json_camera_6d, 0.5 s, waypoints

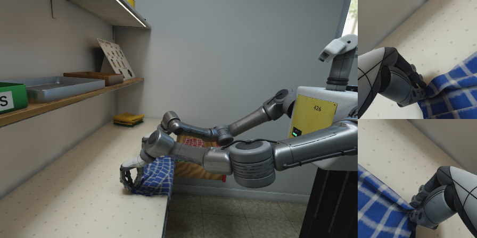R -164 196 1091, -8 96 26, -100 -8 -2, 1, tips 16 36 134, 24 51 135, 7 54 136, -12 52 131. L -191 268 811, -8 96 26, 99 10 -8, 0, tips 17 -41 134, 25 -56 136, 7 -57 135, -11 -52 131. Base. Camera 1313, 7 -96 -26
{"right": {"position": [-0.164, 0.196, 1.091], "rotation": [-0.005, 0.259, -0.966, -0.997, -0.081, -0.016], "gripper": 0.001, "thumb": [0.016, 0.036, 0.134], "index": [0.024, 0.051, 0.135], "middle": [0.007, 0.054, 0.136], "ring": [-0.012, 0.052, 0.131]}, "left": {"position": [-0.191, 0.268, 0.811], "rotation": [0.107, -0.253, 0.962, 0.991, 0.101, -0.084], "gripper": 0.000, "thumb": [0.017, -0.041, 0.134], "index": [0.025, -0.056, 0.136], "middle": [0.007, -0.057, 0.135], "ring": [-0.011, -0.052, 0.131]}, "base": [0.000, 0.000, 0.000]}

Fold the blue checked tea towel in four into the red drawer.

{"right": {"position": [-0.167, 0.171, 1.082], "rotation": [-0.005, 0.259, -0.966, -0.996, -0.082, -0.017], "gripper": 0.000, "thumb": [0.017, 0.046, 0.131], "index": [0.023, 0.045, 0.132], "middle": [0.006, 0.048, 0.133], "ring": [-0.012, 0.052, 0.131]}, "left": {"position": [-0.184, 0.242, 0.806], "rotation": [0.108, -0.253, 0.961, 0.991, 0.101, -0.085], "gripper": 0.000, "thumb": [0.018, -0.051, 0.131], "index": [0.023, -0.049, 0.133], "middle": [0.007, -0.053, 0.133], "ring": [-0.011, -0.053, 0.131]}, "base": [0.000, 0.000, 0.000]}
